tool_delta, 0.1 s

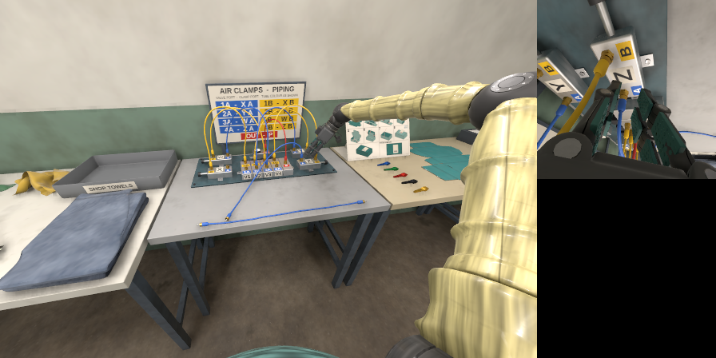R 218 407 839, -47 87 12, -34 -5 -94, 27. Base. Head -18 34. Camera 511, 0 57 82, 100 0 0

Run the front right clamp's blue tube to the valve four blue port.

R517511464507501517500 B500500500
